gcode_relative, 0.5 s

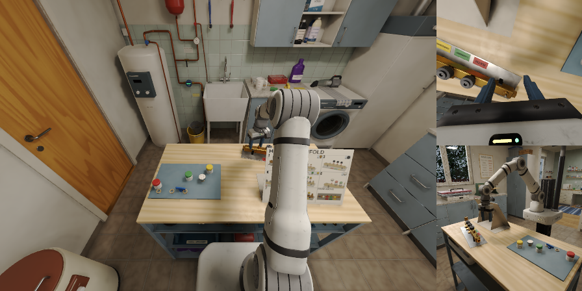R 658 -75 164, 1 0 -100, -31 95 -1, 58. Base. Head 0 42. Camera 7 150 753, 74 0 -67, 0 -100 0

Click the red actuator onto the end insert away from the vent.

G91 G1 X-19.0 Y117.1 Z-13.7 A-0.1 B0.4 C10.1 S58.1
